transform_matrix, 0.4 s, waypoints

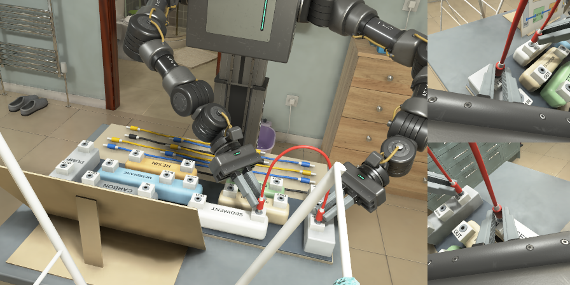R 706 184 106, 54 69 -49, 79 -62 0, 13. L 690 333 101, 59 -64 -49, -74 -68 0, 13. Base. Camera 1370 210 648, -83 -17 -53, -25 96 9
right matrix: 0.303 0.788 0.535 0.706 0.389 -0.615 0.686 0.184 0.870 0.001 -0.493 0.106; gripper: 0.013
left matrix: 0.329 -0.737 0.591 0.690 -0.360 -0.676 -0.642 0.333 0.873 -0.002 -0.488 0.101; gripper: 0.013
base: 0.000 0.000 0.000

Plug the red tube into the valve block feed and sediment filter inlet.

right matrix: 0.314 0.788 0.530 0.706 0.397 -0.616 0.681 0.185 0.862 -0.003 -0.506 0.091; gripper: 0.000
left matrix: 0.350 -0.742 0.572 0.691 -0.382 -0.671 -0.636 0.332 0.856 0.004 -0.518 0.082; gripper: 0.000
